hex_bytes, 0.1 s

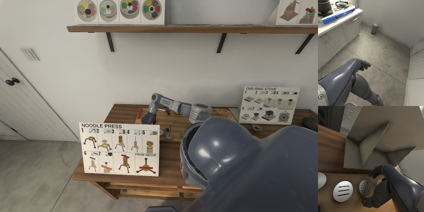R -64 627 475, 0 100 0, -59 -1 -80, 66, tips 15 6 124, 24 85 126, 6 88 125, -10 40 66, -21 39 60. L -557 252 -189, -19 70 69, 70 -40 59, 96, tips 15 12 123, 21 -106 124, 4 -106 125, -13 -107 122, -28 -104 102. Base. Head -47 40. Camera 685, 0 65 76, 100 0 0

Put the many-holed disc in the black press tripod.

8087FF84480080080065080081D80080080080080080080080B8007F2800800800800800800800800800000800800800800800800800800800800800800800800800800800800800800
